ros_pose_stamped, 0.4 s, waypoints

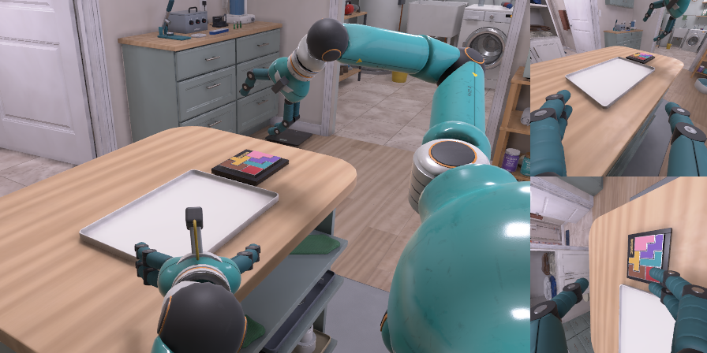R 443 -482 163, 59 -40 -70, -70 16 -69, 84, tips 0 -51 146, 12 50 146, -12 50 147. L 419 -36 96, 36 -87 -34, -93 -38 -2, 126, tips 0 75 145, 12 -74 147, -12 -74 147. Base. Camera 216 456 461, 20 -88 -43, -97 -23 1
right_pose: {position: {x: 0.4434, y: -0.4819, z: 0.1629}, orientation: {x: -0.537, y: 0.749, z: -0.364, w: 0.136}}
right_gripper: {position: 0.0844}
right_thumb: {thumb_x: 0.0000, thumb_y: -0.0512, thumb_z: 0.1456}
right_index: {index_x: 0.0115, index_y: 0.0502, index_z: 0.1463}
right_middle: {middle_x: -0.0115, middle_y: 0.0504, middle_z: 0.1465}
left_pose: {position: {x: 0.4192, y: -0.0357, z: 0.0964}, orientation: {x: 0.675, y: -0.461, z: 0.482, w: 0.315}}
left_gripper: {position: 0.1261}
left_thumb: {thumb_x: 0.0000, thumb_y: 0.0751, thumb_z: 0.1454}
left_index: {index_x: 0.0115, index_y: -0.0741, index_z: 0.1465}
left_middle: {middle_x: -0.0115, middle_y: -0.0741, middle_z: 0.1465}
base: {forward: 0.0000, left: 0.0000, turn_left: 0.000}

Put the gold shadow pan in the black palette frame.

right_pose: {position: {x: 0.4401, y: -0.4795, z: 0.1691}, orientation: {x: -0.530, y: 0.737, z: -0.393, w: 0.148}}
right_gripper: {position: 0.0852}
right_thumb: {thumb_x: 0.0000, thumb_y: -0.0520, thumb_z: 0.1453}
right_index: {index_x: 0.0115, index_y: 0.0505, index_z: 0.1463}
right_middle: {middle_x: -0.0115, middle_y: 0.0504, middle_z: 0.1464}
left_pose: {position: {x: 0.4194, y: -0.0359, z: 0.0964}, orientation: {x: 0.675, y: -0.461, z: 0.482, w: 0.314}}
base: {forward: -0.0001, left: 0.0000, turn_left: 0.000}
